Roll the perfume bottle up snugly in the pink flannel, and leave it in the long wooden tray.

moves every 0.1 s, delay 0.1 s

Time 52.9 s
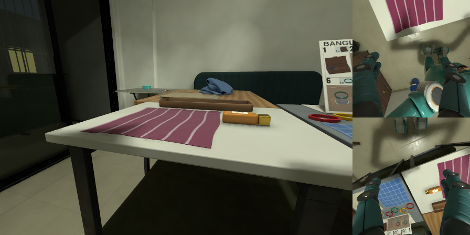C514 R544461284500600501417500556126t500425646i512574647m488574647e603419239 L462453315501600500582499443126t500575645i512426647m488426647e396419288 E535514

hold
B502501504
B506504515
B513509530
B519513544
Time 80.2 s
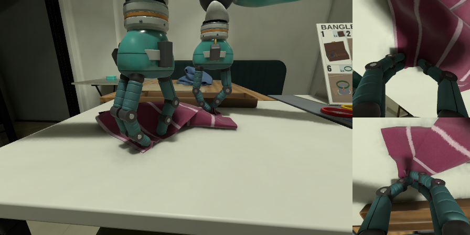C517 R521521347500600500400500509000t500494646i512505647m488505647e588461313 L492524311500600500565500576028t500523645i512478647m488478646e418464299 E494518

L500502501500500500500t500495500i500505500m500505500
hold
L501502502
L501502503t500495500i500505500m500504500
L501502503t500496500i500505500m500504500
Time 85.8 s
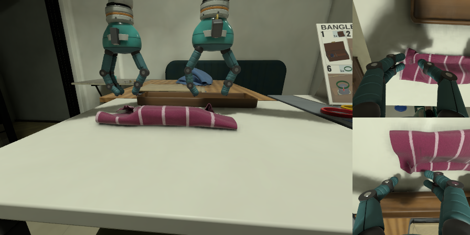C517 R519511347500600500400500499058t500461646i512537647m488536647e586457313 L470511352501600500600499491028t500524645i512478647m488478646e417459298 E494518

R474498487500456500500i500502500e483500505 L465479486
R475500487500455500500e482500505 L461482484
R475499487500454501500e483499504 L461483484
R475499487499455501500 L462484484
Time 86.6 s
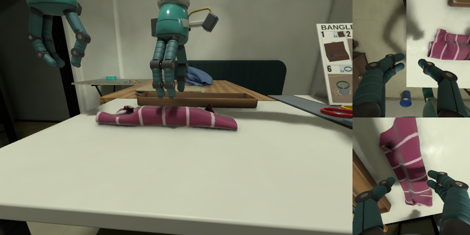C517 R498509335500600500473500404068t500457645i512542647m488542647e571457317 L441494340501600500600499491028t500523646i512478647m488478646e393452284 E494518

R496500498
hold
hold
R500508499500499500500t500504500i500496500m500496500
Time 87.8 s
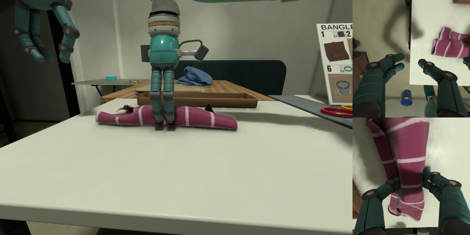C517 R495521333500600500494500400039t500472645i512528646m488528646e568464317 L438493339501600500600499491028t500523646i512478647m488478646e391451282 E494518

Rt500523492i500482495m500482495
Rt500521493i500483495m500484495
Rt500519494i500484496m500485496
Rt500518494i500485496
Rm500486496
Rt500517495i500486497m500486497
hold
Rm500487497
hold
R500499500t500516495
R502489503i500487497
R503477507
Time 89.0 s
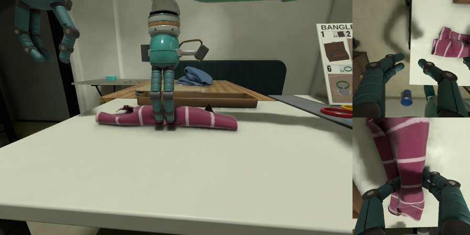C517 R495521333500600500494500400038t500472645i512527647m488527646e568464317 L438493339501600500600499491028t500523646i512478647m488478646e391451282 E494518

R505468510
R507465514
R511467521
R515471528
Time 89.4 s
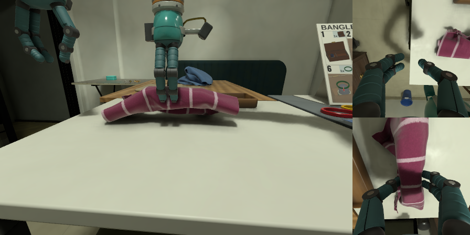C517 R497510337500600500494500400038t500472645i512528647m488527646e569458317 L438493339501600500600499491028t500523646i512478647m488478646e391451282 E494518

R518476533
R520480537
R521482538501499500500e498489499
R520483538m500488497e495489499
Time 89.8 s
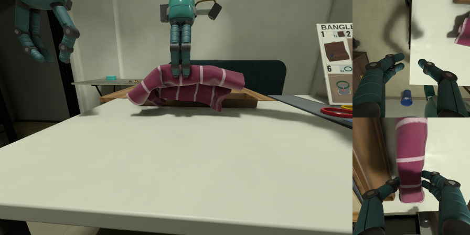C517 R504499351500600500494500400038t500472645i512528647m488527646e569454316 L438493339501600500600499491028t500523646i512478647m488478646e391451282 E494518

R520488537501500500500e492493500
R519494535e490497500
R516500530501500500500e489500501
R513502524e490500501
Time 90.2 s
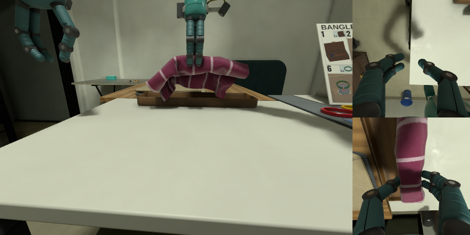C517 R512494367500600500494500400038t500472645i512528647m488527646e566450316 L438493339501600500600499491028t500523646i512478647m488478646e391451282 E494518

R507501514
R502499505
hold
hold
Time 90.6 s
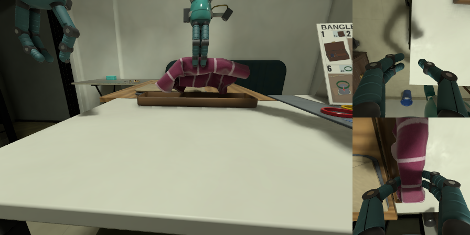C517 R516494374500600501494501400038t500473645i512528647m488527646e563450316 L438493339501600500600499491028t500523646i512478647m488478646e391451282 E494518

hold
hold
hold
hold
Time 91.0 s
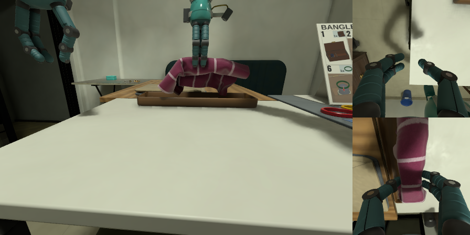C517 R516494374500600501494501400038t500473645i512528647m488527646e563450316 L438493339501600500600499491028t500523646i512478647m488478646e391451282 E494518

hold
hold
hold
hold
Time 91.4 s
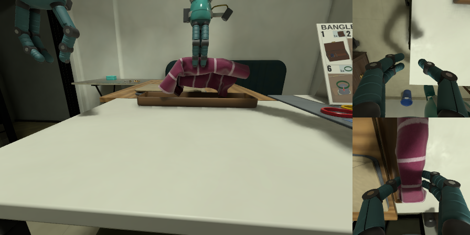C517 R516494374500600501494501400038t500473645i512528647m488527646e563450316 L438493339501600500600499491028t500523646i512478647m488478646e391451282 E494518

hold
hold
hold
hold
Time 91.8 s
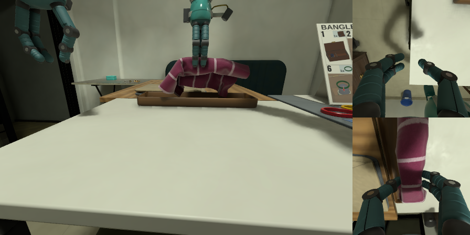C517 R516494374500600501494501400038t500473645i512528647m488527646e563450316 L438493339501600500600499491028t500523646i512478647m488478646e391451282 E494518

hold
hold
hold
hold
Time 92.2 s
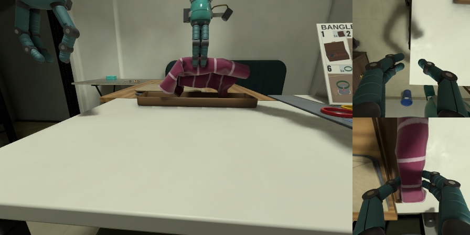C517 R516494374500600501494501400038t500473645i512528647m488527646e563450316 L438493339501600500600499491028t500523646i512478647m488478646e391451282 E494518

hold
hold
hold
hold
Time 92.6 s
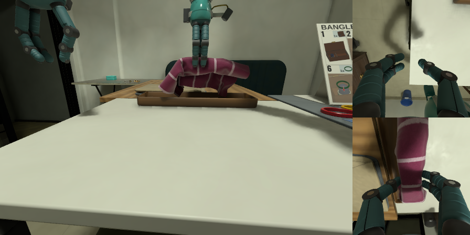C517 R516494374500600501494501400038t500473645i512528647m488527646e563450316 L438493339501600500600499491028t500523646i512478647m488478646e391451282 E494518

hold
hold
R500500501500502500500
R500500509500508500500
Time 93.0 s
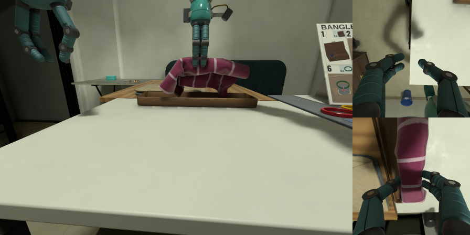C517 R516494374500600501494501400038t500473645i512528647m488527646e563450316 L438493339501600500600499491028t500523646i512478647m488478646e391451282 E494518

R501502516501515500500
R501508516501514500500
R501516512501509499500
R501523507501500499500
